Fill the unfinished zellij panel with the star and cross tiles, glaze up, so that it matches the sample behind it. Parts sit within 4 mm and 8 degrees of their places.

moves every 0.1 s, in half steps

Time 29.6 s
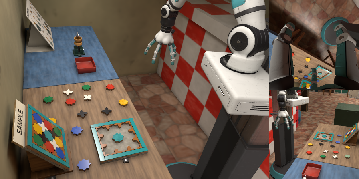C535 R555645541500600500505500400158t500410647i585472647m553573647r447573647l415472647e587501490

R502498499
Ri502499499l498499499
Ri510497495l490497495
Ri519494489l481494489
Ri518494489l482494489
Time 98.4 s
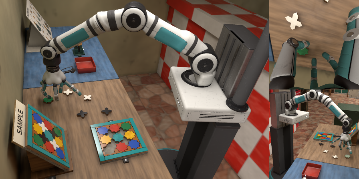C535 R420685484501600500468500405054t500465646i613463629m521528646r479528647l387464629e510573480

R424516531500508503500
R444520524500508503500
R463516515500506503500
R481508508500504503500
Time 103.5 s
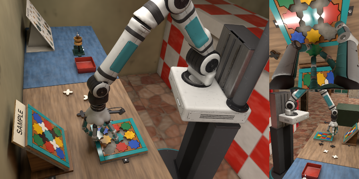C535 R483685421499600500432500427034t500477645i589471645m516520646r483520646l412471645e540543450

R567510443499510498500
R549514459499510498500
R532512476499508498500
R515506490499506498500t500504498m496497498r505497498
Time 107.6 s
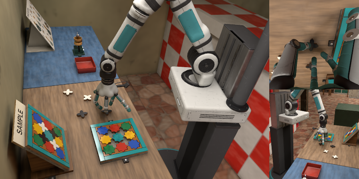C535 R486689474500600499443500418043t500471647i612464629m517524647r483524647l387464629e538539475

hold
hold
hold
R500514497
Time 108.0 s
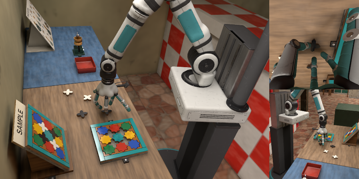C535 R485689474499600500443500418043t500471647i612464629m517524647r483524647l387464629e538539475

R500530497500498500500t500502500m498498500r501499500
R500534500t500505500m496495500r503496500
R501526502t500508500m495493500r505493500
R503512500t500510500m494491500r506491500
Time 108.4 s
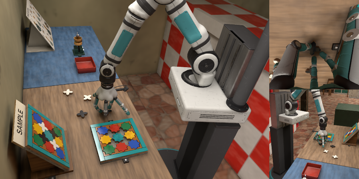C535 R485695474500600500444500417037t500474647i612464629m515521647r484522647l387464629e533543475

Rt500508500m496495500r507491500
R501500502m500499499r502498500
R501504502t500504498m498496498r501498498
Rt500507496i498500502m496494497r502495497l503500502
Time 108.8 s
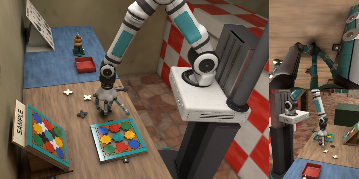C535 R485696474499600500444500417026t500479648i612464629m512518648r489517648l387464629e533543475

Rt500509495i494502505m494491496r504493496l506501505
R503504500t500510495m494491495r504492496l506502505
Rt500511495i494502505m494491495r505492496l506502505
Ri494502505l506502505
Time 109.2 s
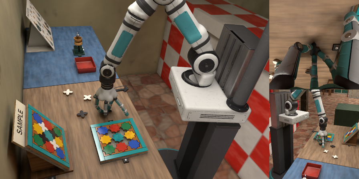C535 R485696474500600500444500417025t500479647i607465634m511517647r489517647l392465633e533543475

R503500500i494502505l506502505
R503494500i494502504l506502504
R503480500i494502504l506502504
R506464498t500509495i494502504m497492496r502494496l507502504
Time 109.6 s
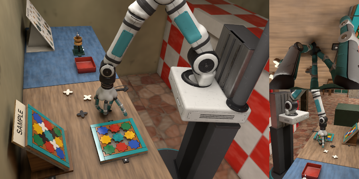C535 R485695474500600500444500417024t500479647i600468639m509517647r490517647l400467639e534542475

R516452481500496500500t500508496i494502503m498493497r501495497l507502504
R528452458500494500500i496501502l507502504
R540464432500492500500
R551480415499490498500i497501501
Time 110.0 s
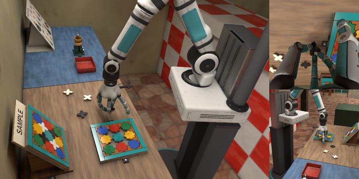C535 R490686465499600500447500415024t500479647i594470643m509517647r490517646l408470644e543536471

R557492407499490498500
R559498408500492500500t500509496i497501501m498492497r502494498l501501500
R554504415500492500500t500510495m497492496r502493497l501501500
R546510427497490500500t500511495i499500501m497491496r503493497l501500500
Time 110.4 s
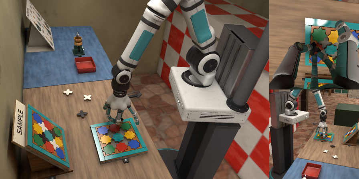C535 R502685445499600501453501412024t500479647i590471644m509517647r490517646l410471645e549534462

R534514447497492500500
R522514468499494498500i499500501
R511508485t500509495m498492496r502494497l501500501
Rt500508496m498493497r501495498
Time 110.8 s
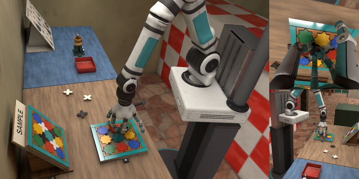C535 R507688437500600501457501410024t500479647i590471645m509517647r491517646l410471645e549535457

Rl499500500
Ri501500499
hold
hold
R500504503498496501500
